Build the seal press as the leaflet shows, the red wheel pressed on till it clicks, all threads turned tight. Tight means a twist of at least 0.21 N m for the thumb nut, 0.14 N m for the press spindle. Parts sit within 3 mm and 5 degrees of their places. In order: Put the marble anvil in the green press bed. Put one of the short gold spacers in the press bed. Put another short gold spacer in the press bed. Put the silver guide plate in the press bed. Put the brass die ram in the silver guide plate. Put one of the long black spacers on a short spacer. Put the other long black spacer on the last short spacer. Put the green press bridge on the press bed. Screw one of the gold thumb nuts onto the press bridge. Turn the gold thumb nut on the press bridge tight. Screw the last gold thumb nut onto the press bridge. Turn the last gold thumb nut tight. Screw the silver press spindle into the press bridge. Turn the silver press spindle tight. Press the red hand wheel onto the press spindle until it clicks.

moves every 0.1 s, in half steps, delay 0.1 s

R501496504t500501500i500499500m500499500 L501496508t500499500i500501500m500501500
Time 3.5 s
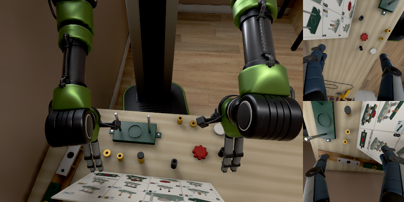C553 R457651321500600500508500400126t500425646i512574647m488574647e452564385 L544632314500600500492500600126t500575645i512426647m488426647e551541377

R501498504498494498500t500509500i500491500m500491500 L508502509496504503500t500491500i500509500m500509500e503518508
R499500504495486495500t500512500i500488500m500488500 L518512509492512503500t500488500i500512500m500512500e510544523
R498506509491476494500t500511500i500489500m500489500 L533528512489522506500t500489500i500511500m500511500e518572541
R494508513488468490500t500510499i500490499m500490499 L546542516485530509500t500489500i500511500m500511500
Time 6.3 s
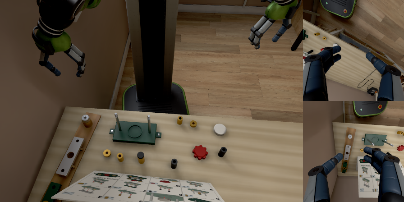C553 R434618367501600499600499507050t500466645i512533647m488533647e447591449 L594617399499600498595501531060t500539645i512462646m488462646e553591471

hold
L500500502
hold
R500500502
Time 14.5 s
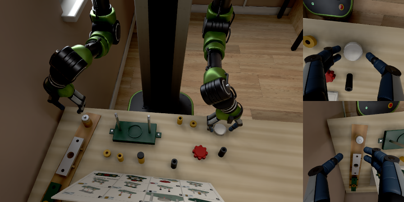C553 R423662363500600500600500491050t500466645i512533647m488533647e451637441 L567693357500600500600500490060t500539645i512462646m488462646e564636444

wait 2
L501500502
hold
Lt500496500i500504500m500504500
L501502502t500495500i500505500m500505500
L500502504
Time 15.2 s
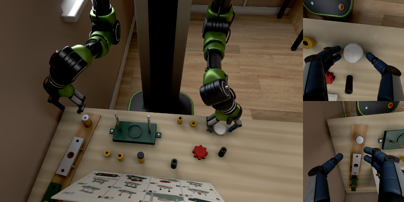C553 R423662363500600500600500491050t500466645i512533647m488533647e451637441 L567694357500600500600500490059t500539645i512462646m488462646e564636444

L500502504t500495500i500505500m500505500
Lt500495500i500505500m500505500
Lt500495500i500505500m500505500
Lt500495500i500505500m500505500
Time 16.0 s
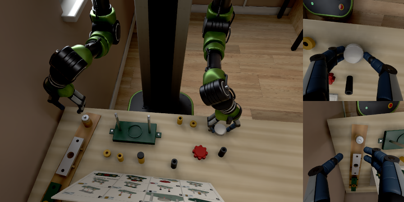C553 R423662363500600501600500492050t500466645i512533647m488533647e451637441 L566694358500600500600500490043t500532646i512471647m488471647e564636444

R501452502500472500500 L494408496500504500500t500482495i500512497m500512497
R500440504500462500500 L483388489500506500500t500483495i500513497m500514497
R500432504500458500500 L456398470498514501500m500514496
R500430504500456500500 L427422449496524501500
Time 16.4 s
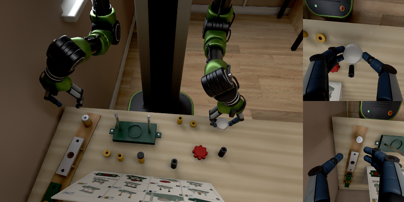C553 R423654363500600501600500509050t500466645i512533647m488533647e451637440 L565679356500600500599500488040t500529645i512472647m488471647e564636443

R499430503500456500500 L406442433493530503500
R499432503500458500500 L398450430491530504500
R499444503498466501500 L395450433491530504500
R500456504498474501500 L391448439491528505500
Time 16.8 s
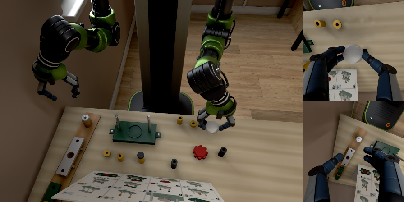C553 R423642363500600501594500534050t500466645i512533647m488533647e451637438 L550669345499600496596500472040t500529645i512472647m488471647e562637432

L388448446491528505500
R501488504 L383448457491530505500
R501496502 L378452471493532505500
L374458488497534503500
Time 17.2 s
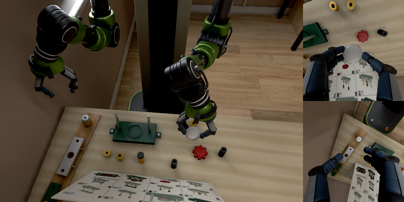C553 R423638363499600500591501542050t500466645i512533647m488533647e451637437 L530660335496600491589500455040t500529645i512472647m488471647e556636420

L373468510500536500500
L373480531504538499500
L379494552507540495500
L384504567509540495500
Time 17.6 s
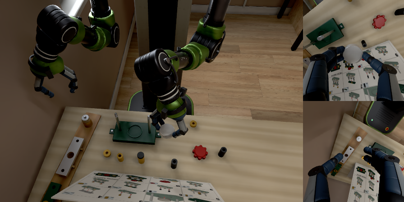C553 R423638363499600500591501542050t500466645i512533647m488533647e451637436 L508655336494600493578500437040t500529645i512472647m488471647e548635413

L391508578508540493500
L396510580508540493500
L409534571506534493500
L429566555505526496500
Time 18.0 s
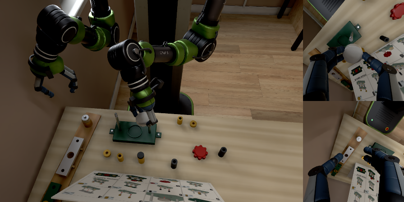C553 R423638363499600500591501542050t500466645i512533647m488533647e451637436 L488657349499600499561500420040t500529645i512472647m488471647e542634413

L453600535504516499500
L476618520503510501500
L491618510
L500606504
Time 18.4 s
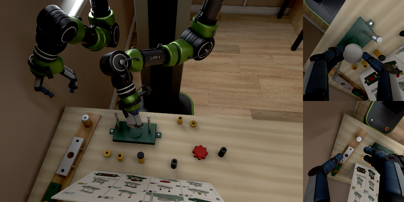C553 R423638363499600500591501542050t500466645i512533647m488533647e451637436 L480673355500600501552500415040t500529645i512472647m488471647e541634416

L501576504
L503548501
L503524501
hold
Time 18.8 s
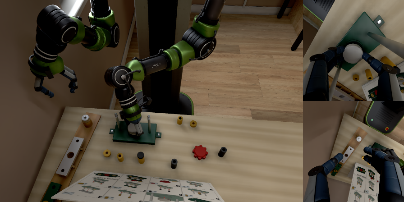C553 R423638363499600500591501542050t500466645i512533647m488533647e451637436 L480686355500600501552501414040t500529645i512472647m488471647e543634417

hold
L501498502
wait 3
R503498501
R504498500
hold
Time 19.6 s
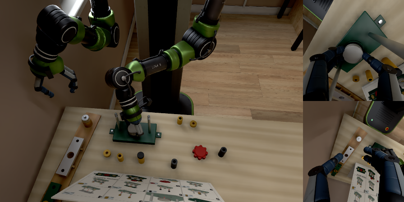C553 R423638363499600500591501542050t500466645i512533647m488533647e451637436 L480687355500600501552501415040t500529645i512472647m488471647e543634417

hold
hold
L503500501501500497500
L504500499503500497500
L504502499
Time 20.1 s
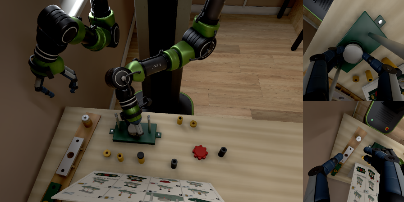C553 R423638363499600500591501542050t500466645i512533647m488533647e451637436 L480687355500600501552501415040t500529645i512472647m488471647e543634417

L502504499
L501506502
L501506502
L501506502
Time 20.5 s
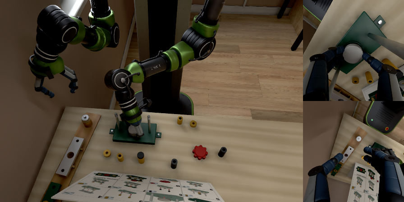C553 R423638363499600500591501542050t500466645i512533647m488533647e451637436 L480688355501600502552501415040t500529645i512472647m488471647e542634417

L503506501
hold
hold
hold
Lt500492498i500507498m500507498
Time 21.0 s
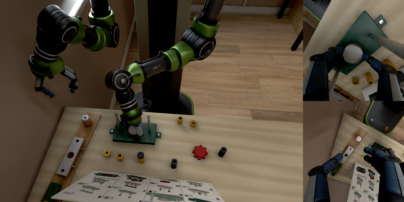C553 R423638363499600500591501542050t500466645i512533647m488533647e451637436 L480689355501600502552502415040t500529645i512472647m488471646e542634417

L501498502t500499500i500501500m500500501
L501496502t500502500i500498500m500499500
L503490501t500502500i500497500m500497500
L507472497500502500500t500503500i500496500m500496500
L519456488500506500500t500506500i500494500m500494500
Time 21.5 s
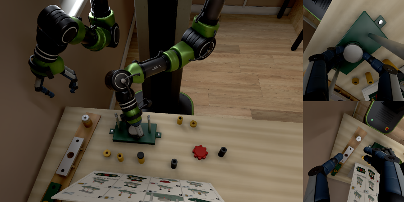C553 R423638363499600500591501542050t500466645i512533647m488533647e451637436 L480689355501600502552501415045t500531645i512469647m488469647e542634417

L548456473498514501500
L579466466498522501500
L607480483498524501500
L618486513496522501500
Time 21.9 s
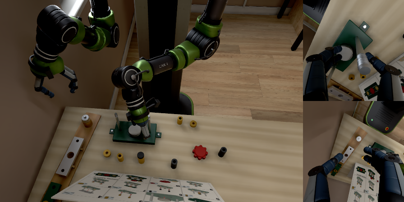C553 R423638363499600500591501542050t500466645i512533647m488533647e451637436 L489682350501600502544501410055t500537645i512464647m488464647e546635418

L621492542496518501500
L618494558498514501500
L616494563498512501500
L611498562500512500500
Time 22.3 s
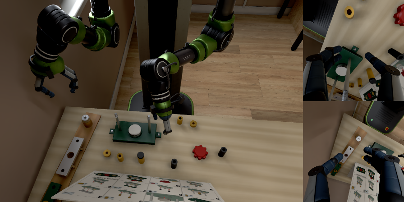C553 R423638363499600500591501542050t500466645i512533647m488533647e451637436 L509680357500600501534500406056t500537645i512464647m488464647e563637431

L596508556498510501500
L575520546499508498500
L546528530
L523526515
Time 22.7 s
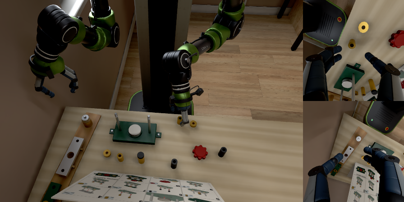C553 R424638363499600500591501542050t500466645i512533647m488533647e451637436 L525682366500600500529500404056t500537645i512464647m488464647e576634446

L506518504500500500500
hold
hold
hold
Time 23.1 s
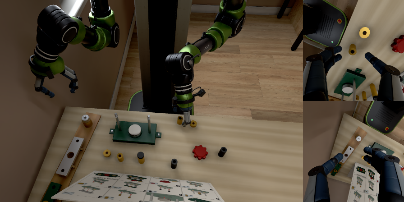C553 R423638363499600500591501542050t500466645i512533647m488533647e451637436 L527685367500600500529500404056t500537645i512464647m488464647e578633449

L501510502
L499520503
L499526503
L499522503
L501514502
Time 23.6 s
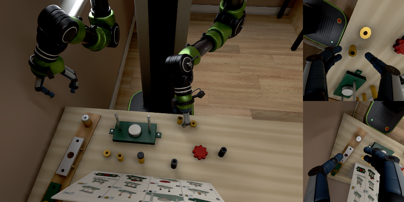C553 R423638363499600500591501542050t500466645i512533647m488533647e451637436 L526688367500600500529500404056t500537645i512464647m488464647e578633449

hold
hold
hold
L501500502t500496500i500504500m500504500
L503502501t500495500i500505500m500505500
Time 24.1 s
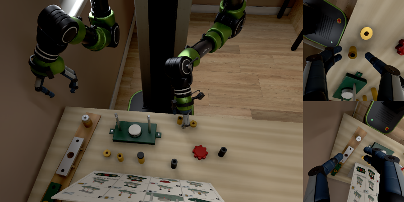C553 R423638363499600500591501542050t500466645i512533647m488533647e451637436 L526690367500600500529500404056t500537645i512464647m488464647e578633449

Li500505500m500505500
Lt500495500i500505500m500505500
Lt500495500i500505500m500505500
Li500505500m500505500
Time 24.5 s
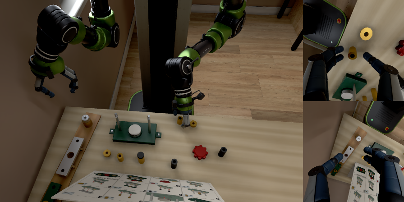C553 R423638363499600500591501542050t500466645i512533647m488533647e451637436 L527690367500600500529500404046t500532645i512469647m488469647e578633449

Lt500495500i500505500m500505500
Lt500495500i500505500m500505500
Li500505500m500505500
Lt500496500i500505500m500505500
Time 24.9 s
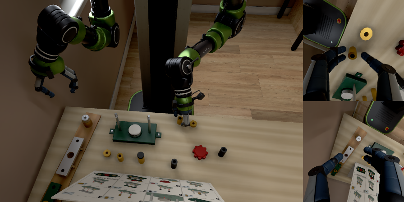C553 R423638363499600500591501542050t500466645i512533647m488533647e451637436 L527690367500600500529500404034t500526645i512475647m488474647e578633449

Lt500496500i500505500m500505500
Lt500496500i500505500m500505500
Lt500496500i500505500m500505500
Lt500496500i500505500m500505500
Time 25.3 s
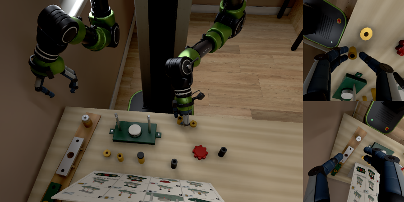C553 R423638363499600500591501542050t500466645i512533647m488533647e451637436 L527690367500600500529500404024t500521645i512480647m488480647e578633449

Lt500496500i500505500m500505500
Lt500496500i500505500m500505500
Lt500496500i500505500m500506500
L499496503t500501500i500506500m500500499
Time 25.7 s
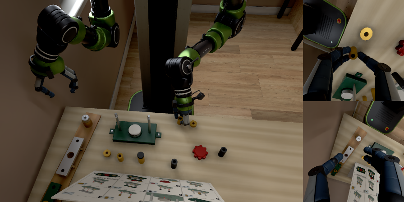C553 R423638363499600500591501542050t500466645i512533647m488533647e451637436 L527690367500600500529500404015t500517645i512486647m488485647e578633449

L496476501t500497499i500502499m500503499
L491452499t500492497i500505497m500506497
L477422490t500487495i500507496m500509497
L459406483t500491496i500506497m500507497
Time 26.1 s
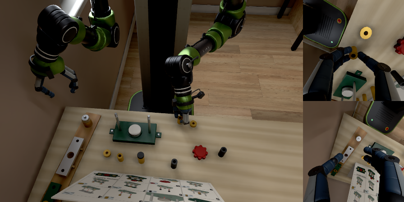C553 R423638363499600500591501542050t500466645i512533647m488533647e451637436 L526687367500600500529500404013t500517645i512488647m488486647e578633449

L441400475503500501500t500491496i500507497m500508497
L429404471t500490497i500508497m500509497
L421408468504500500500t500489496i500509496m500510496
L419410467
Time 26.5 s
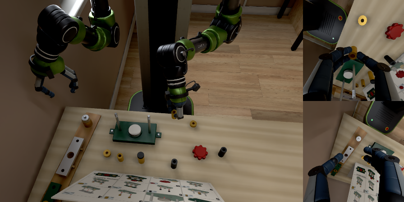C553 R423638363499600500591501542050t500466645i512533647m488533647e451637436 L518671363500600501529501404011t500515644i512488646m488486646e571636440

L416412465504500500500
L419418467
L427436470503500501500
L440460476503500501500
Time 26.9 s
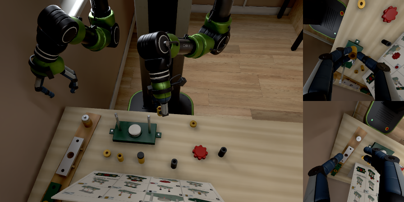C553 R423638363499600500591501542050t500466645i512533647m488533647e451637436 L503656357499600503529503404010t500515645i512488646m488486646e556637425

L462488484
L483506494
L497512499
L501506502
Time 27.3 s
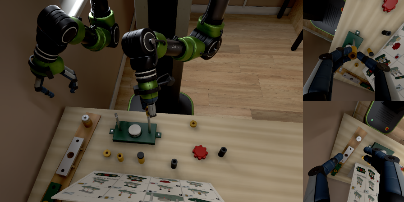C553 R423638363499600500591501542050t500466645i512533647m488533647e451637436 L495652353499600504529504404010t500515645i512488646m488486646e548635418

hold
hold
L503500503497500508500
L506502504492500514500
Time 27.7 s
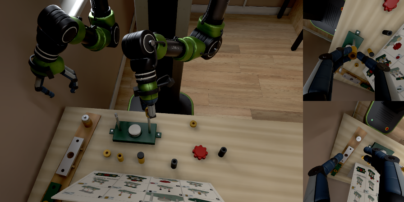C553 R423638363499600500591501542050t500466645i512533647m488533647e451637436 L495653353499600504529504404010t500515645i512488646m488486646e549635418

L506504504
L504506505
L501508502
L501510502
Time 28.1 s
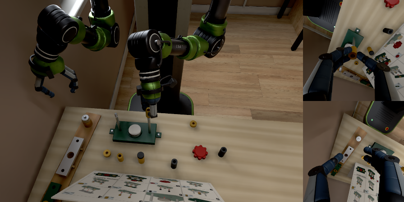C553 R423638363499600500591501542050t500466645i512533647m488533647e451637436 L495654354493600501528503404010t500515645i512488646m488486646e552636421

L501510502
L501510502
hold
hold
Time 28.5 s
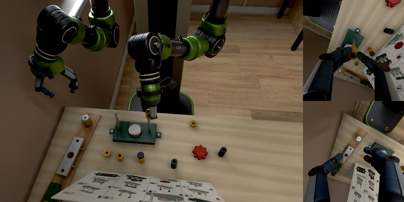C553 R423638363499600500591501542050t500466645i512533647m488533647e451637436 L495656353493600501528503404010t500515645i512488646m488486646e553636422

R501498502
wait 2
L503526501
L503554501
L503584501
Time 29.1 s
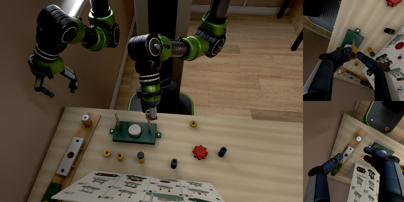C553 R423638363499600500591501542050t500466645i512533647m488533647e451637436 L495658353493600501528503404010t500515645i512488646m488486646e553636422

L501598502
L501606502
L501606504
L503586503
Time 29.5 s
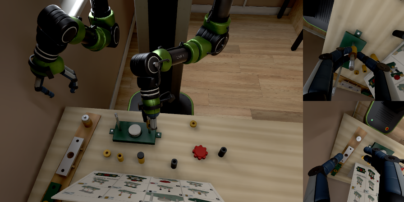C553 R423638363499600500591501542050t500466645i512533647m488533647e451637436 L495675353493600501528503404010t500515645i512488646m488486646e557637425

L501562502
L501532502
L501514502
hold
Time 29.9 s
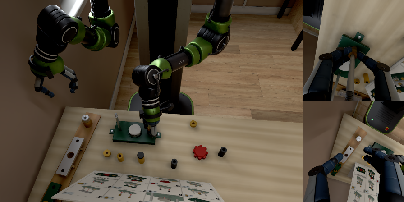C553 R423638363499600500591501542050t500466645i512533647m488533647e451637436 L495686353493600501528503404010t500515645i512488646m488487646e558637427

hold
Rt500504500i500496500m500496500 Lt500492497i500506498m500507498
R504502500500498500500t500505500i500495500m500495500 L503498501t500497499i500502499m500503499
R517514489500496500500t500505500i500495500m500495500 L501496502t500501500i500499500m500499500
R535532474500494500500t500505500i500495500m500495500 L503490503t500502500i500498500m500498500
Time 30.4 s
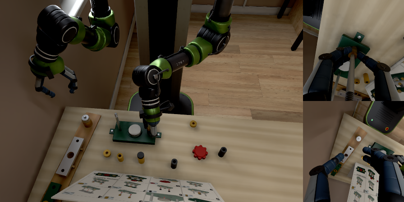C553 R424638363499600500590501543043t500469646i512529647m488529647e451637436 L495686353493600501528503404012t500516645i512488646m488486647e559637427

R556552455500492500500t500505500i500495500m500495500 L510470505t500503500i500497500m500497500
R572568443500488500500t500504499i500497499m500497499 L524450508500496500500t500504500i500496500m500496500
R580578435500486500500t500502500i500498500m500498500 L560444518500490500500t500506500i500493500m500494500
R584580434499486498500t500505499i500496499m500496499 L594450527501486497500t500504500
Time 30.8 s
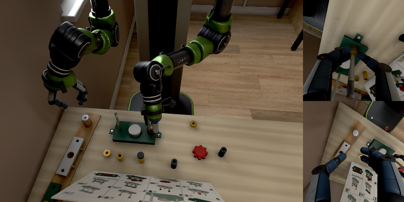C553 R433647355499600501588500547033t500474645i512525646m488525646e451637437 L498681354493600501529503404019t500520645i512484646m488482647e559637428

R583580432499488498500t500499500i500501500m500501500 L623460524500482496500i500495500
R585578431497488499500t500506498i500496499m500496499 L632464514500478496500
R583578432497486499500t500499501i500501501m500501501 L633464495500476496500
R583580432497486499500t500499501 L628464477500474496500
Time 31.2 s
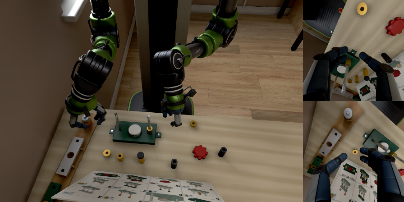C553 R448661343499600501584500554028t500477644i512523646m488523646e452637433 L518673358495600500540502408027t500523645i512479646m488478647e568636436

R581580433499486498500 L620464455500474494500
R580582433499488498500 L613464436500474494500
R569578444499490498500 L602464419500476494500
R552574457497492499500 L592466409500478494500
